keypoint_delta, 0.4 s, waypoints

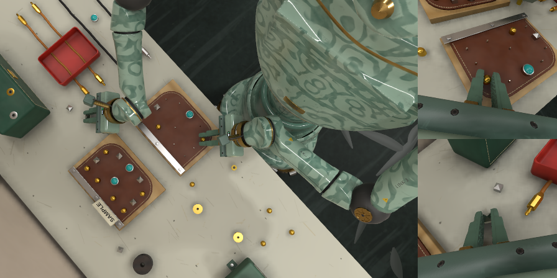R -356 1109 180, -76 65 0, -1 -1 100, 13. L -19 1090 112, -77 64 -3, -3 0 100, 14. Base. Camera 1125, -1 99 10, 100 1 0

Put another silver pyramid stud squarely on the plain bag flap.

R499495500499499513499499487 L500500500500500487499500513 B500500500
